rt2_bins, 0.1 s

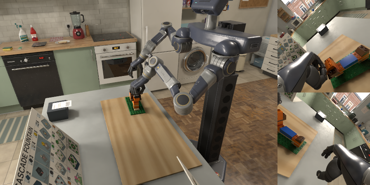R 402 -300 132, 0 0 -100, 100 -8 0, 51, tips 15 14 124, 24 80 126, 6 79 125, -10 40 66, -21 39 59. L 483 -19 121, 1 -1 -100, -100 8 -1, 0, tips 18 -42 105, 19 -53 107, 6 -44 66, -10 -41 59, -22 -41 54. Base. Camera 767 972 699, -25 -84 -47, -95 30 -3

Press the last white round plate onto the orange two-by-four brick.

0 128 128 128 128 128 128 121 128 128 128 128 128 128 128 128 128 128 128 128 128 128 128 128 128 131 128 128 128 255 128 128 128 128 128 128 128 128 127 128 128 127 128 128 128 128 128 128
